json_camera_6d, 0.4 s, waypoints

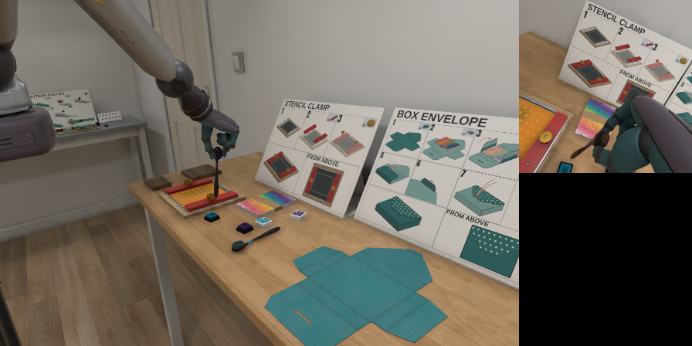R -103 -51 897, -8 84 53, 84 -23 50, 7, tips 15 30 124, 16 61 125, 7 44 65, -10 42 58, -22 41 52. Base. Camera 419, -8 -94 -32
{"arm": {"position": [-0.103, -0.051, 0.897], "rotation": [-0.539, -0.487, 0.687, 0.838, -0.229, 0.495], "gripper": 0.007, "thumb": [0.015, 0.030, 0.124], "index": [0.016, 0.061, 0.125], "middle": [0.007, 0.044, 0.065], "ring": [-0.010, 0.042, 0.058], "little": [-0.022, 0.041, 0.052]}, "base": [0.000, 0.000, 0.000]}

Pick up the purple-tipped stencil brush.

{"arm": {"position": [-0.098, -0.054, 0.903], "rotation": [-0.547, -0.537, 0.643, 0.829, -0.238, 0.506], "gripper": 0.000, "thumb": [0.015, 0.034, 0.123], "index": [0.016, 0.057, 0.124], "middle": [0.007, 0.044, 0.067], "ring": [-0.010, 0.041, 0.060], "little": [-0.021, 0.040, 0.055]}, "base": [0.000, 0.000, 0.000]}
